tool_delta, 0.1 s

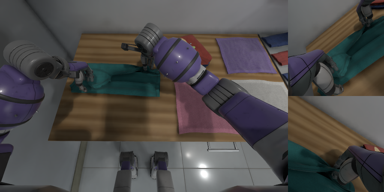R 9 478 365, -5 97 -25, 17 25 95, 0, tips 17 44 121, 20 59 125, 4 58 124, -13 56 122. L -235 425 245, -2 98 -20, -10 -20 -97, 42, tips 14 -19 124, 21 -75 125, 4 -75 125, -12 -76 122. Base. Head 0 66. Camera 1261, 0 91 41, 100 0 0

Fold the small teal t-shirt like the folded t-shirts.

R500499500t502519491i500483493m500494498r500499500 Lt500500500m500500500
